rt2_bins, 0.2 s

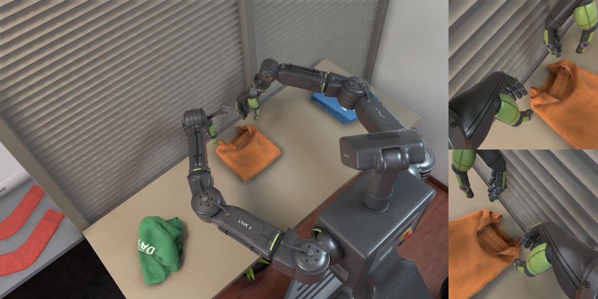R 629 -83 97, -26 9 -96, 88 43 -20, 33, tips 15 23 124, 21 71 125, 4 71 125, -12 71 122, -28 73 109. L 634 85 103, -25 -10 -96, -89 42 18, 33, tips 15 -23 125, 21 -71 125, 4 -71 125, -13 -71 122, -27 -73 109. Base. Camera -213 561 1290, 52 -31 -79, -63 -77 -12

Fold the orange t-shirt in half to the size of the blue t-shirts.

0 128 128 130 128 128 128 167 128 128 128 128 128 128 128 128 128 128 128 128 128 128 128 128 129 129 129 126 128 167 128 128 128 128 128 128 128 128 128 128 128 128 128 128 128 128 128 128
